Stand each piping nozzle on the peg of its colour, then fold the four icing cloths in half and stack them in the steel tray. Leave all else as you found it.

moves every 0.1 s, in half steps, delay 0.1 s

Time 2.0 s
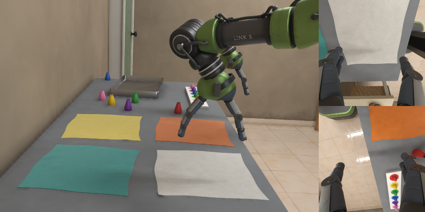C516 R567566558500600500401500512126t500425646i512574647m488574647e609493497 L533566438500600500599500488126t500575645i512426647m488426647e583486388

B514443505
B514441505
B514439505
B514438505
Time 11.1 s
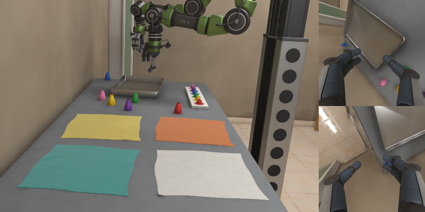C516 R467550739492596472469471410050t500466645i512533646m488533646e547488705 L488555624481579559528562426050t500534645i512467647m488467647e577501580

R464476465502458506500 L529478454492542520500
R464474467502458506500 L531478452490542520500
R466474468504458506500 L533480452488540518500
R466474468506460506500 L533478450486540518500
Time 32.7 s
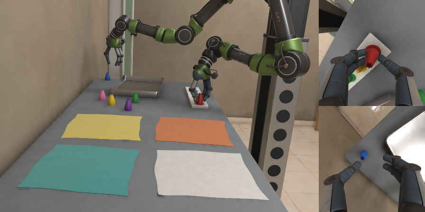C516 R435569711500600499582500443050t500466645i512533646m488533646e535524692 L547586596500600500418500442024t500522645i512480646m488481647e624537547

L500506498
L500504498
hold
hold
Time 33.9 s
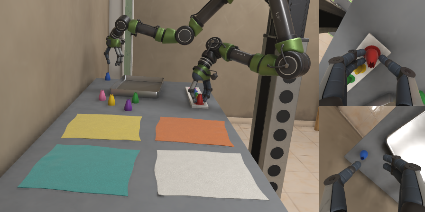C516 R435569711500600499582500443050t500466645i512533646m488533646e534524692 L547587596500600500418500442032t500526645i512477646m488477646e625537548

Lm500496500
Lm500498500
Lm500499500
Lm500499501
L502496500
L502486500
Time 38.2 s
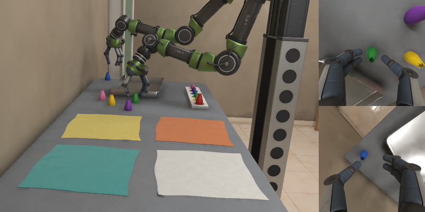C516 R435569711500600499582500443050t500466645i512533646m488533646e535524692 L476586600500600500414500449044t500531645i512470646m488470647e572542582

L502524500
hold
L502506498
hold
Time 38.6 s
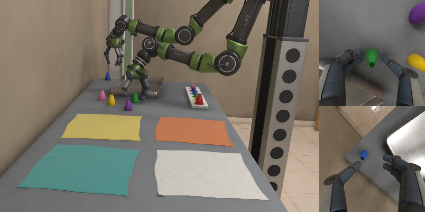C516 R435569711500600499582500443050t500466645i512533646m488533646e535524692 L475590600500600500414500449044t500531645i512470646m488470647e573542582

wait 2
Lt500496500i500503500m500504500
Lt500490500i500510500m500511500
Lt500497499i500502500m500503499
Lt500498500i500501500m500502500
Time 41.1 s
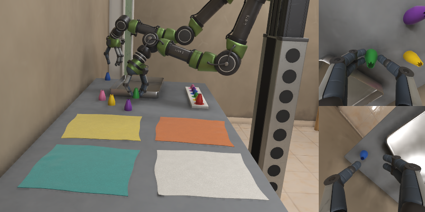C516 R435569711500600499582500443050t500466645i512533646m488533646e535524692 L476583600500600500414500449026t500522645i512479646m488479647e572542582

L554456519500508500500
L570472523500510500500
L580488527500510500500
L586496529500510500500
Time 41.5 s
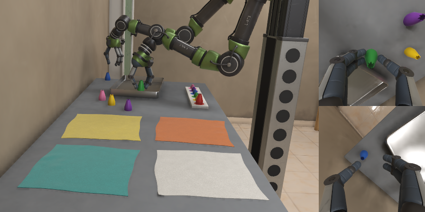C516 R435569711500600499582499443050t500466645i512533646m488533646e535524692 L482576602500600500412500453026t500522645i512479646m488479647e576543582

L586498529500508500500
L586500529500508498500
L586500529500510498500
L586500529500510498500
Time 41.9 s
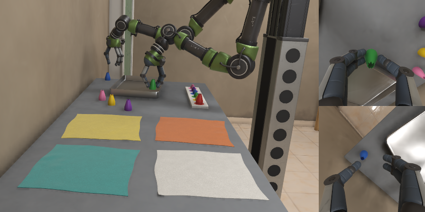C516 R435569711500600499582499443050t500466645i512533646m488533646e535524692 L496575607499600500410500457026t500522645i512479646m488479647e587545579

L586498531500510500500
L586498529502510500500
L586500529502510500500
L586500529502510500500
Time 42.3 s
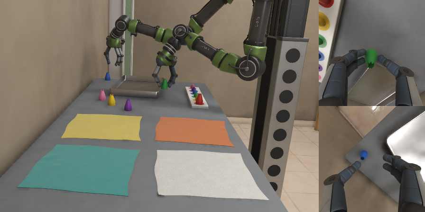C516 R435569711500600499582500443050t500466645i512533646m488533646e535524692 L509575612500600500407500462026t500522645i512479646m488479647e596546575

L586500529500508498500
L586500529500508498500
L586500529500510498500
L586498529500510500500
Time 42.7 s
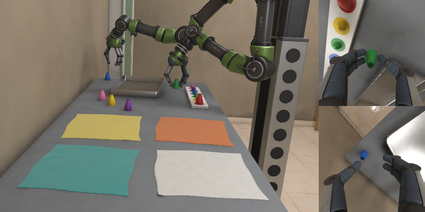C516 R435569711500600499582500443050t500466645i512533646m488533646e535524692 L523575617500600500406500467026t500522645i512479646m488479647e602545569

L584498529500510500500
L582498529500508500500
L576502525
L566504523
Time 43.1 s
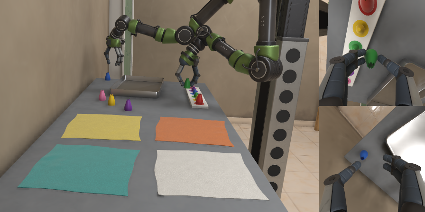C516 R435569711500600499582500443050t500466645i512533646m488533646e535524692 L536575622499600500404499472026t500522645i512479646m488479647e605544563

L554512519500502498500
L542518513
L526520508
L516518504
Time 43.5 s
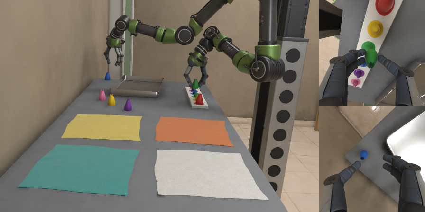C516 R435569711500600499582500443050t500466645i512533646m488533646e535524692 L545577625500600500404500474026t500522645i512479646m488479647e605544559

hold
hold
hold
hold
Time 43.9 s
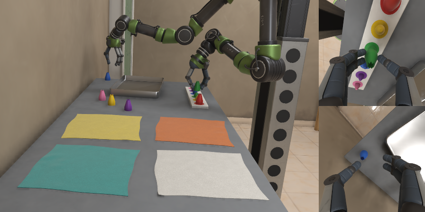C516 R435569711500600499582500443050t500466645i512533646m488533646e535524692 L547579626500600500404500474026t500522645i512479646m488479647e605544558

hold
L502504498
L502508498
L502512498
L502512498
L502514498
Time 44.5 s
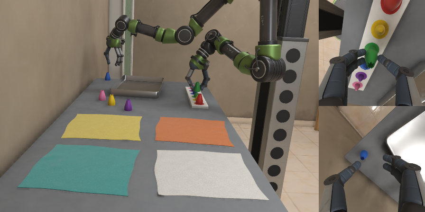C516 R435569711500600499582500443050t500466645i512533646m488533646e535524692 L547580626500600500404500474026t500522645i512479646m488479647e606544557

L502514498
L502514500
L502514500
L502514500
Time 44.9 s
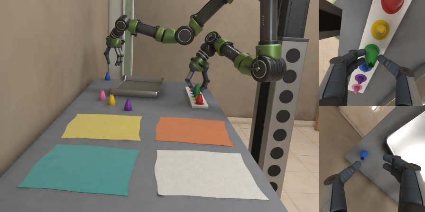C516 R435569711500600499582500443050t500466645i512533646m488533646e535524692 L547582626500600500404500474026t500522645i512479646m488479647e606543557

L502516500
L502516500502500502500
L502514500
L502512498
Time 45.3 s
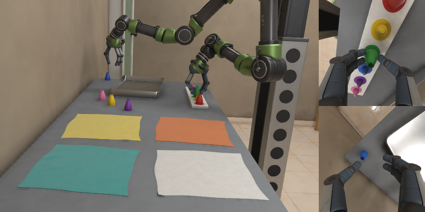C516 R435569711500600499582500443050t500466645i512533646m488533646e535524692 L547585626500600500404500474026t500522645i512479646m488479647e606543556

L502508498500500500500
hold
L502502500
hold
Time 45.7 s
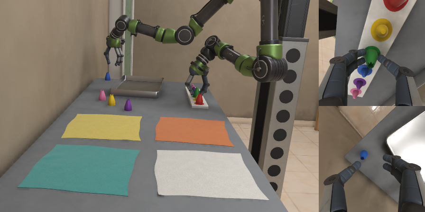C516 R435569711500600499582500443050t500466645i512533646m488533646e535524692 L547587626500600500404500474026t500522645i512479646m488479647e606543556

hold
Lt500499500
Lm500501500
Lt500501500i500499500m500499500
Lt500502500i500497500m500497500
Lt500504500i500496500m500496500
Lt500505500i500495500m500495500
Lt500507500i500494500m500494500
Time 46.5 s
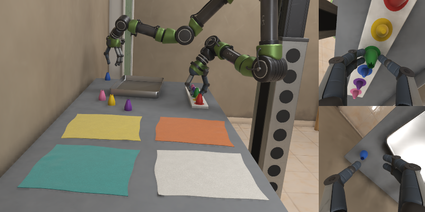C516 R435569711500600499582500443050t500466645i512533646m488533646e535524692 L547587626500600500404500474030t500524645i512477646m488476647e606543556

Li500495500
hold
hold
hold
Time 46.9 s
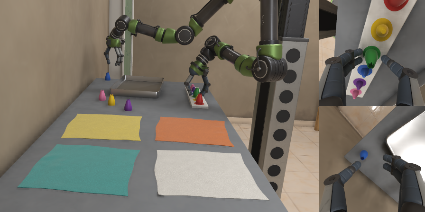C516 R435569711500600499582500443050t500466645i512533646m488533646e535524692 L547587626500600500404500474043t500531645i512470646m488470647e606543556

hold
L502496500
L502486500
L502474500
L502460498
L502452498
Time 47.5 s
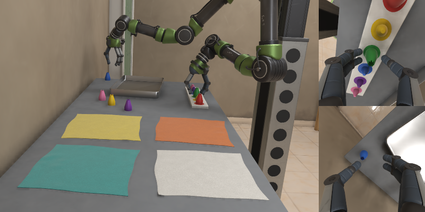C516 R435569711500600499582500443050t500466645i512533646m488533646e535524692 L547585626500600500404500474043t500531645i512470646m488470647e606543556

L502452500
L502460500
L502474500
hold
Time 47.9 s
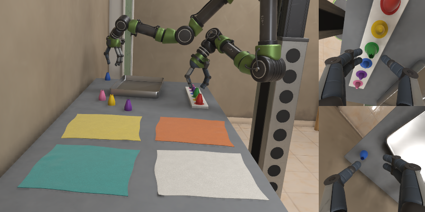C516 R435569711500600499582500443050t500466645i512533646m488533646e535524692 L547577626500600500404500474043t500531645i512470646m488470647e606544557

hold
L502498498
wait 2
L498498498
L492498494
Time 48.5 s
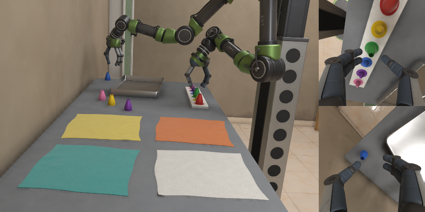C516 R435569711500600499582500443050t500466645i512533646m488533646e535524692 L547576626500600500404500474043t500531645i512470646m488470647e605544558

L480496488500498500500
L466494482500496500500
L450490473500494500500
L436488465500492500500
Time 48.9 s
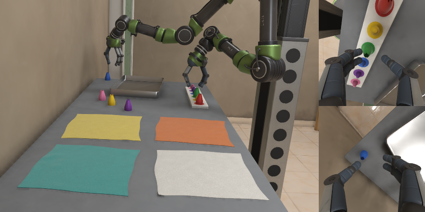C516 R435569711500600499582500443050t500466645i512533646m488533646e535524692 L544576624500600500404500472043t500531645i512470646m488470647e606544559

L425488457500490502500
L417488451500490502500
L411490445500490502500
L407490441500490502500
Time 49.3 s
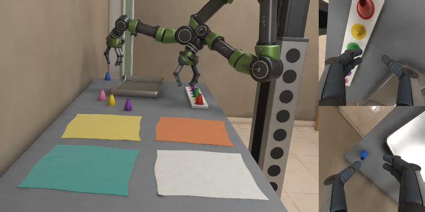C516 R435569711500600499582500443050t500466645i512533646m488533646e535524692 L531574617500600501405500468043t500531645i512470646m488470647e606544563

L407492435500488502500
L407494431500488502500
L411498429498488500500
L411500427498488502500
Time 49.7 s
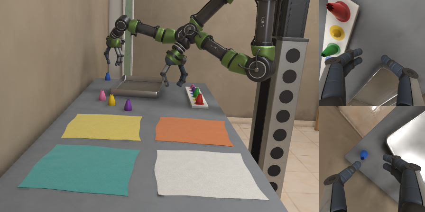C516 R435569711500600499582500443050t500466645i512533646m488533646e535524692 L516573607500600501408501462043t500531645i512470646m488470647e603545570

L413500427498488502500
L413500425500488502500
L413500425500488500500
L413500425500490500500
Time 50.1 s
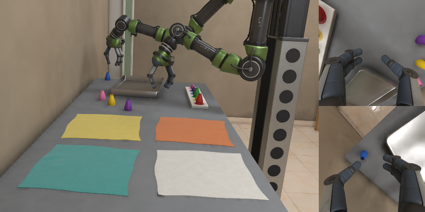C516 R435569711500600499582500443050t500466645i512533646m488533646e535524692 L502573595500600501410501456043t500531645i512470646m488470647e596546575

L413502425498490502500
L413502425498488502500
L413502427498488502500
L415500427500490502500
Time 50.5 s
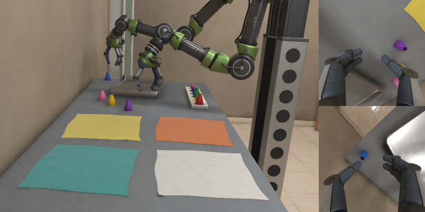C516 R435569711500600499582500443050t500466645i512533646m488533646e535524692 L487574583500600500413501450043t500531645i512470646m488470647e585545577

L421508431500492502500
L429520439
L447534453
L464544467
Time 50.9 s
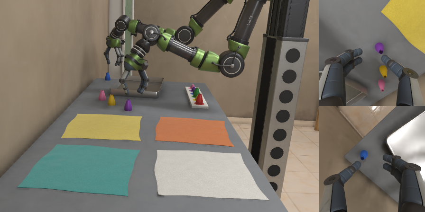C516 R435569711500600499582500443050t500466645i512533646m488533646e535524692 L474576573500600501415501447043t500531645i512470646m488470647e574543576

L482544482
L494538492
L500528498
L502522500
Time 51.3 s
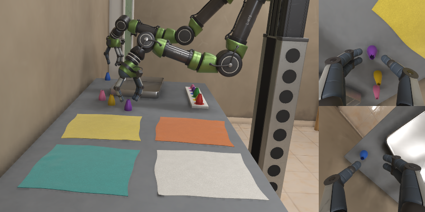C516 R435569711500600499582500443050t500466645i512533646m488533646e535524692 L471583570500600501415500447043t500531645i512470646m488470647e571542575

L502522500
L502528500
L502530500
L502526500
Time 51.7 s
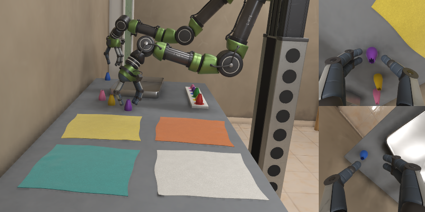C516 R435569711500600499582500443050t500466645i512533646m488533646e535524692 L470587570500600500415500447043t500531645i512470646m488470647e571542575

L502518500
hold
hold
hold
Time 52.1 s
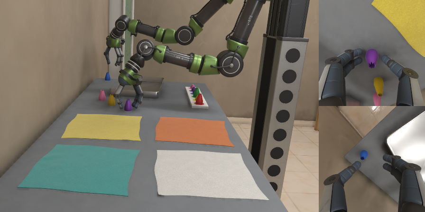C516 R435569711500600499582500443050t500466645i512533646m488533646e535524692 L471590570500600500415500447043t500531645i512470646m488470647e572543575

Lm500501500
Lt500491500i500509500m500509500
Lt500498500i500502500m500502500
Lt500497500i500503500m500503500
Lt500496500i500505500m500505500
Li500505500
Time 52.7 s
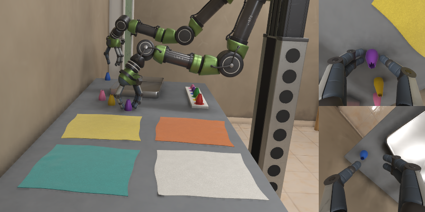C516 R435569711500600499582500443050t500466645i512533646m488533646e535524692 L471590570500600500415500447036t500527645i512474647m488474647e572543575

Li500505500m500505500
Li500501500m500502500
Lt500497499i500502499m500503499
hold
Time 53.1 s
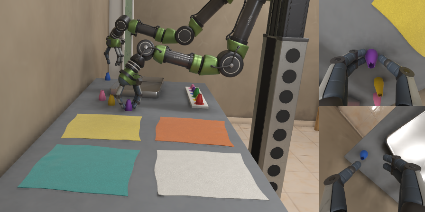C516 R435569711500600499582500443050t500466645i512533646m488533646e535524692 L471590570500600500415500447027t500523645i512479646m488479647e572543575

hold
hold
Li500501500
hold
hold
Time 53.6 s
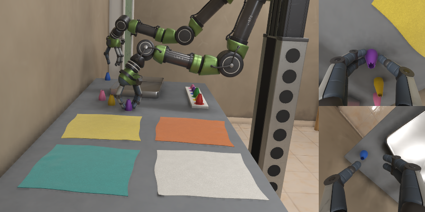C516 R435569711500600499582500443050t500466645i512533646m488533646e535524692 L471590570500600500415500447025t500522645i512480646m488479647e572543575

L502496500
L502492500
L502484500
L502476498
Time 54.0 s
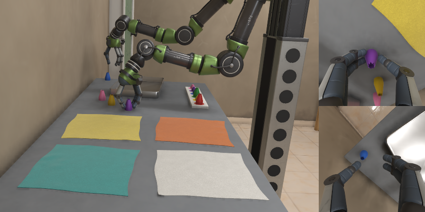C516 R435569711500600499582500443050t500466645i512533646m488533646e535524692 L471590570500600500415500447025t500522645i512480646m488479647e572543575

L502464498
L502456498
L504448502
L506442504
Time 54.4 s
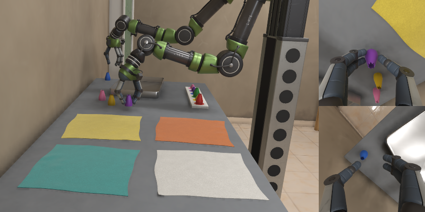C516 R435569711500600499582500443050t500466645i512533646m488533646e535524692 L471584569500600500415500447025t500522645i512480646m488479647e571542575

L516442516500502498500
L528448528500504498500
L541464545500508500500
L551480555500510500500
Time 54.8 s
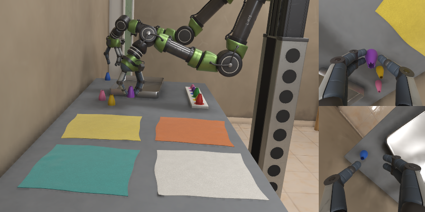C516 R435569711500600499582500443050t500466645i512533646m488533646e535524692 L473575572500600500415500448025t500522645i512480646m488479647e571542576

L557490563500510500500
L559496565500510500500
L561498567500510500500
L563500567500510500500
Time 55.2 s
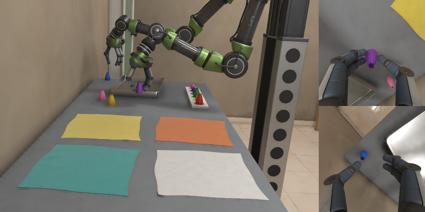C516 R435569711500600499582500443050t500466645i512533646m488533646e535524692 L482574582500600500412500452025t500522645i512480646m488479647e578544577

L563498567500510500500
L563500567500510498500
L563500567500510498500
L561498567500510500500
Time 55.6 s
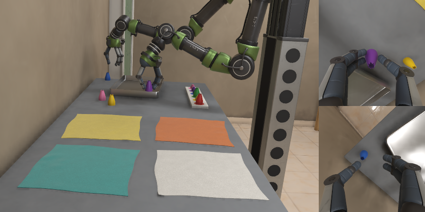C516 R435569711500600499582500443050t500466645i512533646m488533646e535524692 L492574593500600500409500458025t500522645i512480646m488479647e586545577

L563500567502510500500
L561498569502512500500
L563500567502512498500
L563498567500510498500
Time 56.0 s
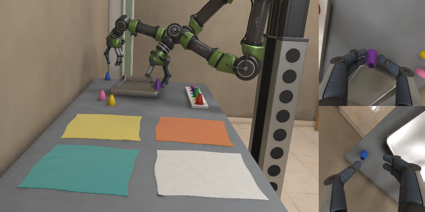C516 R435569711500600499582500443050t500466645i512533646m488533646e535524692 L501574604499600500407499463025t500522645i512480646m488479647e592546576

L563500567500510498500
L561498569500510500500
L561500567500510500500
L563500567502510500500
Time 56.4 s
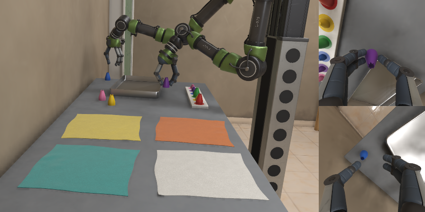C516 R435569711500600499582500443050t500466645i512533646m488533646e535524692 L511574615500600499405500468025t500522645i512480646m488479647e595546575

L563500567502510500500
L563498567502512500500
L563498567500512500500
L563498567500510498500
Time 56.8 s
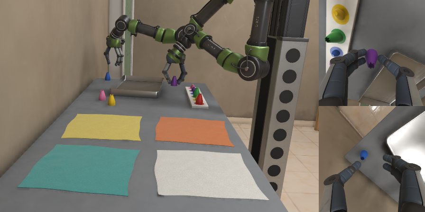C516 R435569711500600499582500443050t500466645i512533646m488533646e535524692 L521574626499600500403499474025t500522645i512480646m488479647e597546574

L561500567500510498500
L561500567500510498500
L561500567502510500500
L561498565502510500500
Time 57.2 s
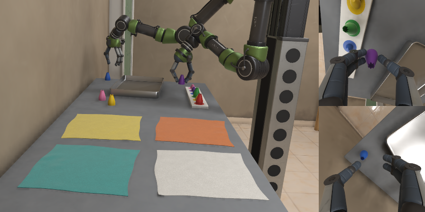C516 R435569711500600499582500443050t500466645i512533646m488533646e535524692 L530574637500600499402500480025t500522645i512480646m488479647e596546575

L559498561500510500500
L555500559500508498500
L551500555
L547502551
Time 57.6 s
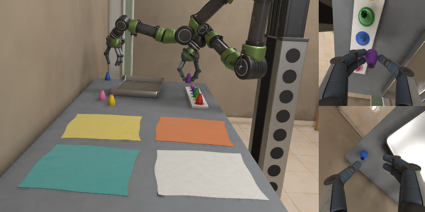C516 R435569711500600499582500443050t500466645i512533646m488533646e535524692 L539574647500600499401500485025t500522645i512480646m488479647e595546577

L541508543
L534516534
L526522524
L516524514
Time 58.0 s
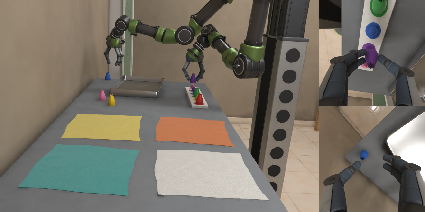C516 R435569711500600499582499443050t500466645i512533646m488533646e535524692 L546576654500600499401500485025t500522645i512480646m488479647e593545581

L510520506
L504516502
hold
hold
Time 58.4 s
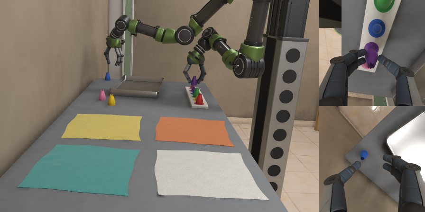C516 R435569711500600499582500443050t500466645i512533646m488533646e535524692 L547579656500600499401500485025t500522645i512480646m488479647e594545581

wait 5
L502500496
hold
hold
hold
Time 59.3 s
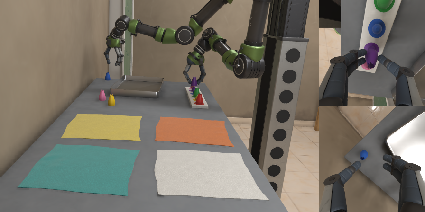C516 R435569711500600499582500443050t500466645i512533646m488533646e535524692 L547579656500600499401500485025t500522645i512480646m488479647e594545581

hold
L502502500
L502506500
L502510500
L504512498
